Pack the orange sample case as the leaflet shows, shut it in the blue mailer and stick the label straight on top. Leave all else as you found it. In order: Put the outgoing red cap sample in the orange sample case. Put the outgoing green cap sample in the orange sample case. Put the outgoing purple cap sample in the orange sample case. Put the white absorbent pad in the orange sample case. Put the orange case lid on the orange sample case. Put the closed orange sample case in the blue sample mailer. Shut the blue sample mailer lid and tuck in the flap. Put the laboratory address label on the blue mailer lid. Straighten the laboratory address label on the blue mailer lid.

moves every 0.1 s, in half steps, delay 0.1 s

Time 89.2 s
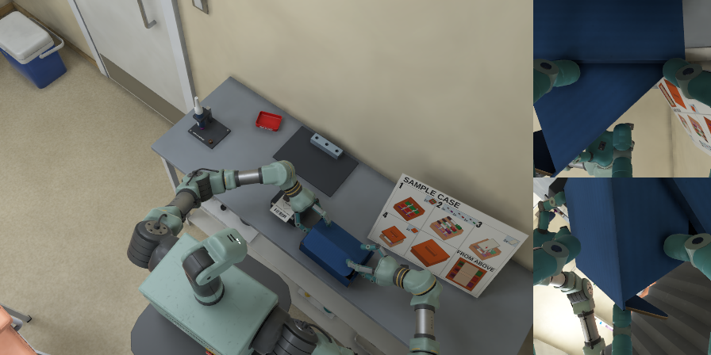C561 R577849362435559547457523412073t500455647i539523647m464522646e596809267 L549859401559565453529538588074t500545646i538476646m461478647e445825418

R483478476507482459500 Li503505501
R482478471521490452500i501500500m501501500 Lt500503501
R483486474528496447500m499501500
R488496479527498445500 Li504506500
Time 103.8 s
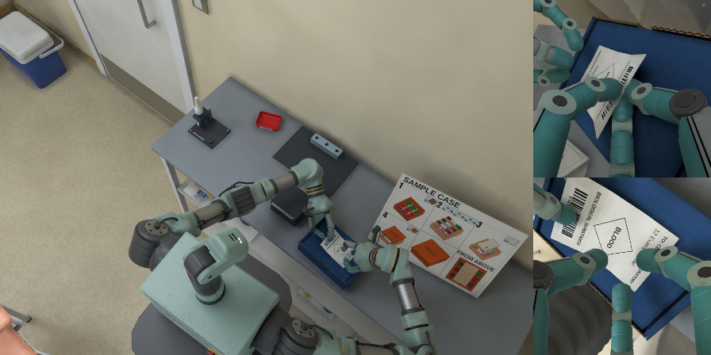C561 R571856370462585537560553440028t500478647i519511646m481511646e599807278 L556860387527546415405525483000t500508646i508495647m495497646e479820402

hold
hold
hold
hold
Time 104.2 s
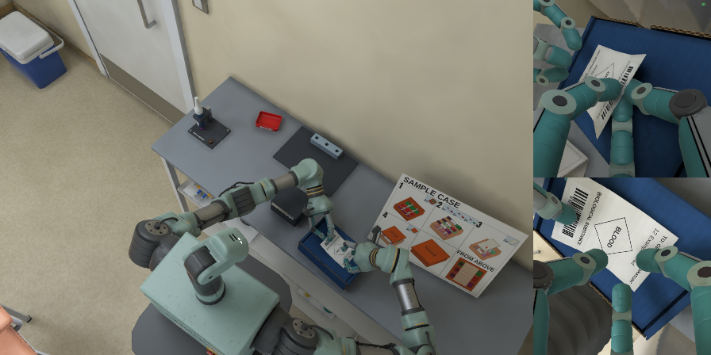C561 R571856370462585537560553440028t500478647i519511646m481511646e599807278 L556861387527547416405525483000t500508646i508495647m495497646e479820402

L495496497
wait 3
R496500501
R491518510500498500500
R488536518500496500500 L497494497
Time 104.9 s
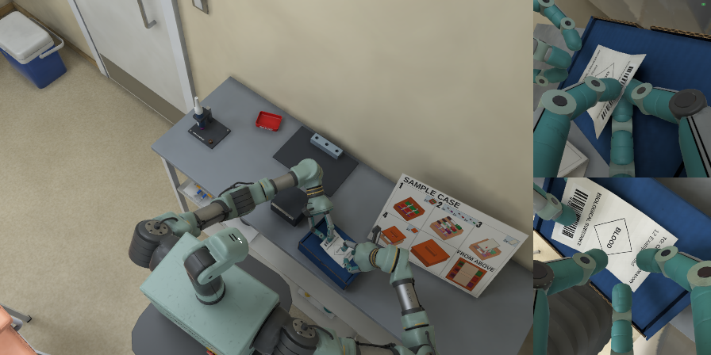C561 R571856370462585537560553440028t500478647i519511646m481511646e599807278 L556861387527547416405525483000t500508646i508495647m495497646e479821402

R488544518 L499496496
R491540512
R495526505
R496514501
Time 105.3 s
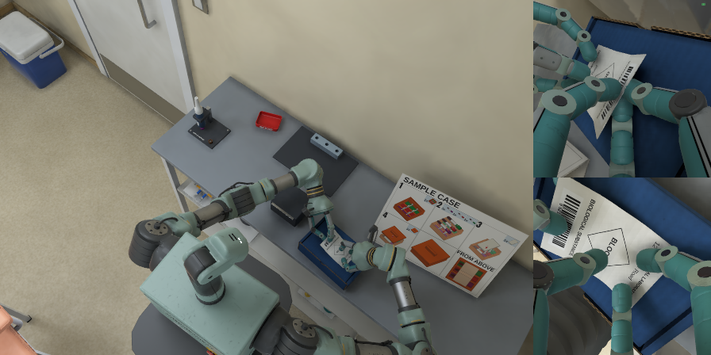C561 R570862373461585537561553442027t500478647i518510646m481511646e598810281 L556861387527547416405525483000t500508646i508495647m495497646e479821402

Lt500493496i490506494m509505494
Ri502503502 L497496497t500494497i492505495m507504496
Ri502504502m499503501
Ri502505502
